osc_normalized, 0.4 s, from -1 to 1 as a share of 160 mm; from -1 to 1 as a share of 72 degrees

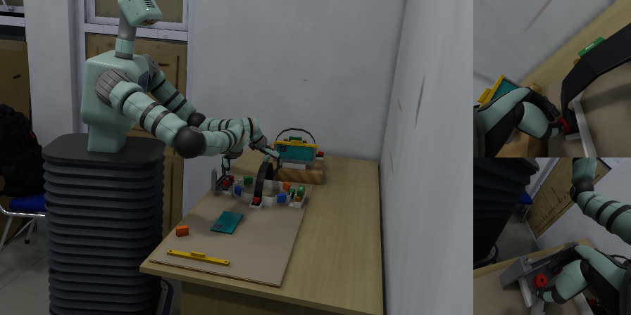R 424 -36 76, 0 0 -100, -16 99 0, 34, tips 13 16 104, 18 62 105, 3 63 106. L 597 66 64, 0 0 -100, -99 -16 0, 11, tips 13 -27 104, 18 -51 105, 3 -52 105. Base. Camera 430 -1714 685, 2 95 -30, 100 0 6

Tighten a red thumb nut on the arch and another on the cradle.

[-0.005, 0.002, -0.019, 0.000, 0.000, -0.003, 0.59, 0.002, 0.051, 0.002, 0.000, -0.036, 0.000, 0.000, -0.045, -0.006, -0.004, 0.006, -0.017, 0.000, 0.000, 0.000, 0.71, 0.000, 0.000, 0.000, 0.000, 0.000, 0.000, 0.000, 0.000, 0.000, 0.000, 0.000, 0.000]
